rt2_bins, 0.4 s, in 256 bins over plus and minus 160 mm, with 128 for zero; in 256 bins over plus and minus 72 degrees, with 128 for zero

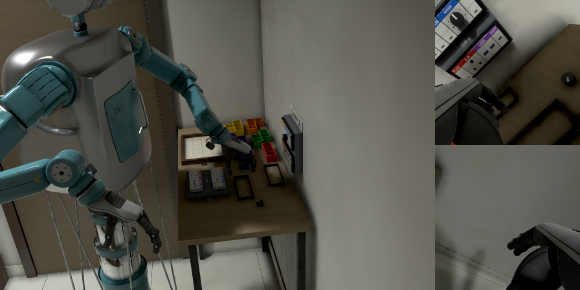R 276 -391 237, 0 0 -100, 100 0 0, 96, tips 15 -12 123, 21 106 124, 4 106 125. L 408 242 73, 0 1 -100, -96 -29 0, 45, tips 15 -6 124, 15 -88 125, 6 -43 74. Base. Camera 683 -1116 841, -23 87 -43, 97 21 -8

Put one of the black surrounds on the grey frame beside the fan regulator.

0 128 128 128 128 128 128 0 128 128 128 128 128 128 128 128 128 130 129 126 128 128 128 136 128 128 128 128 128 128 128 128 128 128 128 128
